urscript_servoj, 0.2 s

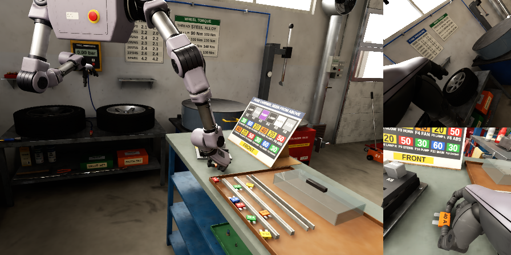R joints -51 36 58 -117 -19 -126, 36 -554 6, 41 16 -90, 23 -97 -7, 13, tips 16 26 108, 23 65 109, 5 43 68, -11 40 59, -27 37 54. L joints -25 5 135 0 -45 -2, 408 288 310, 47 8 -88, -88 10 -46, 96, tips 15 12 123, 26 -105 124, 5 -106 125, -16 -106 122, -40 -102 103. Torso joints 714. Base. Camera -1001 -590 508, 94 15 -29, 18 -98 5
servoj([-0.8865, 0.6344, 1.0205, -2.0373, -0.3395, -2.1953]) # right
rq_move(219) # right
set_thumb([0.016, 0.026, 0.108]) # right
set_index([0.023, 0.065, 0.109]) # right
set_middle([0.005, 0.043, 0.068]) # right
set_ring([-0.011, 0.040, 0.059]) # right
set_little([-0.027, 0.037, 0.054]) # right
servoj([-0.4367, 0.0862, 2.3571, -0.0039, -0.7854, -0.0399]) # left
rq_move(0) # left
set_thumb([0.015, 0.012, 0.123]) # left
set_index([0.026, -0.105, 0.124]) # left
set_middle([0.005, -0.106, 0.125]) # left
set_ring([-0.016, -0.106, 0.122]) # left
set_little([-0.040, -0.102, 0.103]) # left
set_torso([0.714])
set_base([0.000, 0.000, 0.0000])

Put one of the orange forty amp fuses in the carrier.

servoj([-0.9682, 0.6633, 1.1185, -1.8769, -0.3561, -2.3138]) # right
rq_move(255) # right
set_thumb([0.016, 0.028, 0.108]) # right
set_index([0.023, 0.062, 0.109]) # right
set_middle([0.005, 0.043, 0.065]) # right
set_ring([-0.011, 0.041, 0.058]) # right
set_little([-0.027, 0.038, 0.054]) # right
set_base([0.000, 0.000, -0.0001])
